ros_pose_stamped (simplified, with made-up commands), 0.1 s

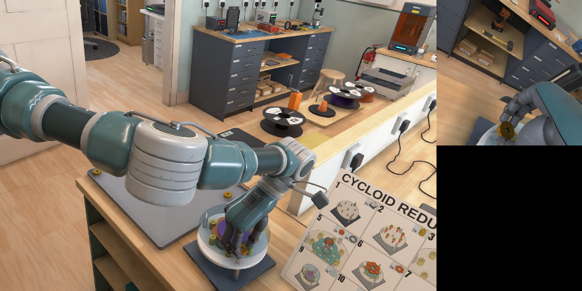R 381 -513 122, 0 -1 -100, -98 22 0, 17, tips 14 30 124, 23 62 125, 6 63 125, -10 41 57, -21 41 51. Base. Camera -46 -775 659, 65 56 -51, 70 -70 12
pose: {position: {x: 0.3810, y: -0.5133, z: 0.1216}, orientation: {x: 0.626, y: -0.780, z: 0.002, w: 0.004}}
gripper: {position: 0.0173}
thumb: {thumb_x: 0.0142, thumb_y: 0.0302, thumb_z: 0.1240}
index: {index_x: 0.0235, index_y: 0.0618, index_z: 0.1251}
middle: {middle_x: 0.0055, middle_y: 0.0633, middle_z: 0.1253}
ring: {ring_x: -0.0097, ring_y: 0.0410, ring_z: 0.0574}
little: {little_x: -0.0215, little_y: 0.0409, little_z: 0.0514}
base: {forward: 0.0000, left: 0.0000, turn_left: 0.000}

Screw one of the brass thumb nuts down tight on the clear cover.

pose: {position: {x: 0.3808, y: -0.5138, z: 0.1226}, orientation: {x: 0.410, y: -0.912, z: 0.002, w: -0.001}}
gripper: {position: 0.0024}
thumb: {thumb_x: 0.0178, thumb_y: 0.0504, thumb_z: 0.1173}
index: {index_x: 0.0218, index_y: 0.0523, index_z: 0.1220}
middle: {middle_x: 0.0055, middle_y: 0.0534, middle_z: 0.1214}
ring: {ring_x: -0.0105, ring_y: 0.0417, ring_z: 0.0567}
little: {little_x: -0.0210, little_y: 0.0407, little_z: 0.0514}
base: {forward: 0.0000, left: 0.0001, turn_left: 0.000}
